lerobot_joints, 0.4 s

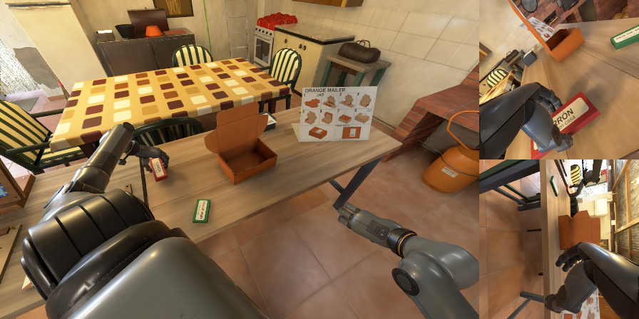R joints 18 50 -42 122 47 -41 -54, 541 -68 144, 67 8 -74, -11 99 1, 59, tips 17 9 123, 27 84 125, 6 85 125, -16 85 121. L joints -16 55 34 60 90 -74 -75, 290 718 47, 0 0 -100, -93 36 0, 49, tips 16 -11 124, 26 -77 125, 6 -77 124, -15 -76 121. Torso joints 724. Base. Head 40 46. Camera 112 53 681, 53 45 -72, 65 -76 0
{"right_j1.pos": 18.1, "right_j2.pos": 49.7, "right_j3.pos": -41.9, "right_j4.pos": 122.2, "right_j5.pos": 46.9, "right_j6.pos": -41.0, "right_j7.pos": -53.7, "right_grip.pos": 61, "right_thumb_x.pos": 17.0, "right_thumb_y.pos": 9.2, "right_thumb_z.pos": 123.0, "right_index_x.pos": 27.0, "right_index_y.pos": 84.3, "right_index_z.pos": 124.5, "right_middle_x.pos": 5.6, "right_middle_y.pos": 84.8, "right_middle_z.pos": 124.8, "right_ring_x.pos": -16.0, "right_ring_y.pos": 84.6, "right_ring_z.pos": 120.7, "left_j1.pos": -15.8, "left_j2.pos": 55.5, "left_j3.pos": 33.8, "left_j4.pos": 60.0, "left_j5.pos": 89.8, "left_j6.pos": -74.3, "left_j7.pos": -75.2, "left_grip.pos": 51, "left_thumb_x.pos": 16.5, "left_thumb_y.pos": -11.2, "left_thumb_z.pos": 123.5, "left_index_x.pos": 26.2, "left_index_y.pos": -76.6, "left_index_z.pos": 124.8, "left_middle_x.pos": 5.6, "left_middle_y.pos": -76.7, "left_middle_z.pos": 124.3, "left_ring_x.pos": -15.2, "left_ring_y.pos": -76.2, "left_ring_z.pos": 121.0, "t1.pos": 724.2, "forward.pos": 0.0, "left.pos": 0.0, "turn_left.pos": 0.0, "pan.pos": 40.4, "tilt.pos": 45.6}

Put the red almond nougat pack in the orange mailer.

{"right_j1.pos": 18.1, "right_j2.pos": 49.7, "right_j3.pos": -42.0, "right_j4.pos": 122.1, "right_j5.pos": 47.0, "right_j6.pos": -40.9, "right_j7.pos": -53.8, "right_grip.pos": 61, "right_thumb_x.pos": 17.1, "right_thumb_y.pos": 9.2, "right_thumb_z.pos": 123.0, "right_index_x.pos": 26.5, "right_index_y.pos": 85.0, "right_index_z.pos": 124.3, "right_middle_x.pos": 5.6, "right_middle_y.pos": 85.0, "right_middle_z.pos": 124.8, "right_ring_x.pos": -15.8, "right_ring_y.pos": 84.7, "right_ring_z.pos": 120.7, "left_j1.pos": -28.2, "left_j2.pos": 54.9, "left_j3.pos": 39.2, "left_j4.pos": 84.2, "left_j5.pos": 87.9, "left_j6.pos": -69.5, "left_j7.pos": -50.9, "left_grip.pos": 36, "left_thumb_x.pos": 17.4, "left_thumb_y.pos": -25.3, "left_thumb_z.pos": 122.4, "left_index_x.pos": 25.3, "left_index_y.pos": -69.0, "left_index_z.pos": 123.9, "left_middle_x.pos": 5.6, "left_middle_y.pos": -73.5, "left_middle_z.pos": 123.5, "left_ring_x.pos": -15.1, "left_ring_y.pos": -74.1, "left_ring_z.pos": 120.9, "t1.pos": 724.5, "forward.pos": 0.0, "left.pos": 0.0, "turn_left.pos": 0.0, "pan.pos": 40.4, "tilt.pos": 45.6}
